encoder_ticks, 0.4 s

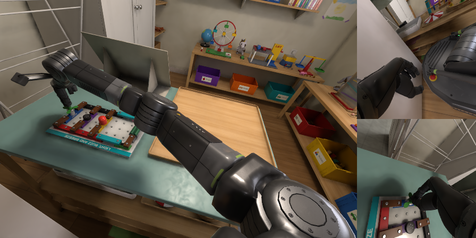R joints 91 9 -59 42 45 -67 27, 767 -120 838, 2 0 -100, 100 3 2, 0, tips 14 42 124, 22 47 125, 7 48 123, -10 43 56, -22 42 52. L joints -55 23 1 96 128 -27 -127, 22 256 438, 5 -17 -98, -84 53 -13, 31, tips 15 -23 124, 21 -70 126, 4 -70 125, -12 -71 122, -28 -73 109. Torso joints 159. Base. Head -45 34. Camera 149 -61 1245, 47 -59 -66, -69 -71 14
3088,2154,1374,2523,2559,1289,2358,0,14,42,124,22,47,125,7,48,123,-10,43,56,-22,42,52,1427,2313,2064,3141,3501,1746,600,31,15,-23,124,21,-70,126,4,-70,125,-12,-71,122,-28,-73,109,159,0,0,2048,1536,2435

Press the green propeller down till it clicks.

3087,2240,1358,2691,2584,1204,2416,22,15,26,124,25,67,127,7,67,125,-10,40,62,-21,40,59,1425,2311,2067,3142,3502,1743,596,31,15,-23,124,21,-70,126,4,-70,125,-12,-70,122,-28,-73,109,159,0,0,2048,1537,2435
